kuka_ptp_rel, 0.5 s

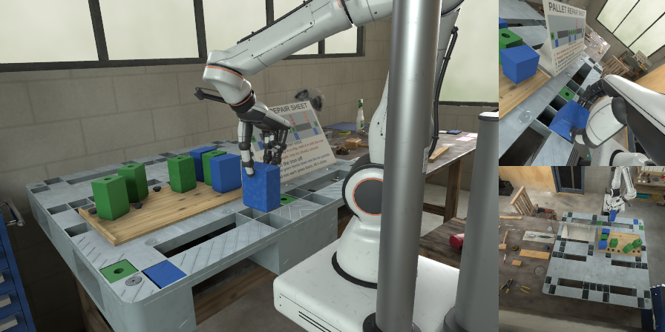R joints -23 -18 129 -66 98 87, 399 -2 1138, 2 1 -100, 11 -99 0, 54, tips 22 27 177, 34 102 178, 9 103 178, -14 61 79, -31 59 72. Torso joints 573. Base. Camera -249 589 1396, 73 -62 -28, -66 -75 -6

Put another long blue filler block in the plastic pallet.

PTP_REL {A1 0.46, A2 -1.36, A3 3.80, A4 1.14, A5 -0.21, A6 4.29}
GRIP(39.3)
SET_middle({middle_x -0.5, middle_y 1.1, middle_z 0.1})
